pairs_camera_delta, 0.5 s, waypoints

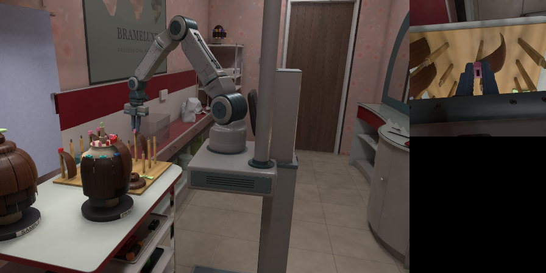R -340 -38 1492, -10 95 29, 96 17 -21, 12. Base. Camera 1355, 2 -96 -27

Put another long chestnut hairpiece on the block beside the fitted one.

position x=+3 y=-45 z=-70 rotation rx=+0.4 ry=-14.5 rz=-4.8 grip=-5 | base forward=+0 left=+0 turn_left=+0.0
